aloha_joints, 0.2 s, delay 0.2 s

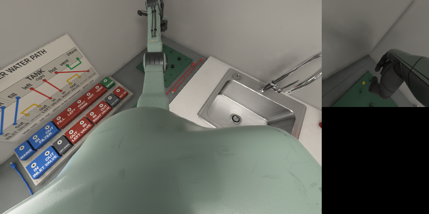R joints 18 67 43 -13 -75 21, 875 -287 1033, 0 0 -100, 77 -64 0, 9, tips 22 36 129, 24 77 131, 8 52 89, -13 49 79. Torso joints 595. Base. Camera 86 -20 1552, 38 -14 -91, -34 -94 0
[0.315, 1.164, 0.745, -0.231, -1.303, 0.372, 0.08, 0.022, 0.036, 0.129, 0.024, 0.077, 0.131, 0.008, 0.052, 0.089, -0.013, 0.049, 0.079, 0.595, 0.000, 0.000, 0.000]

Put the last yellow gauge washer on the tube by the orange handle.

[0.315, 1.165, 0.758, -0.229, -1.314, 0.369, 0.08, 0.022, 0.036, 0.129, 0.024, 0.077, 0.131, 0.008, 0.052, 0.089, -0.013, 0.048, 0.079, 0.557, 0.000, 0.000, 0.000]
